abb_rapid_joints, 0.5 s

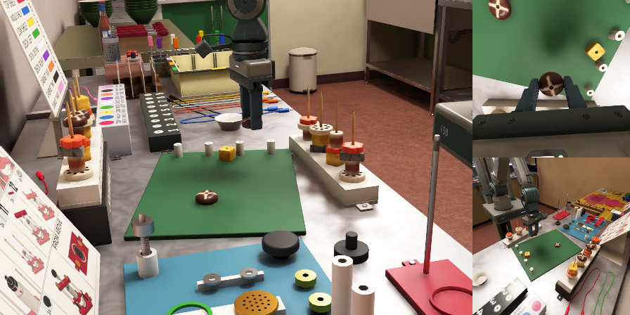R joints -7 34 -14 101 11 47 -25, 577 -32 120, 0 0 -100, 22 -97 0, 39. Torso joints 489. Base. Camera 690 975 422, -7 -93 -35, -99 10 -5
MoveAbsJ [-6.6,33.6,-13.6,100.8,10.6,46.6,-25.0], vmax, fine, tool0;
g_MoveTo 38.9;
Set_torso [489.2];
Set_base [0.0,0.0,0.0];

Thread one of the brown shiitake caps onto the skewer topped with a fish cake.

MoveAbsJ [-12.6,16.0,-13.0,117.7,5.2,46.8,-27.2], vmax, fine, tool0;
g_MoveTo 38.3;
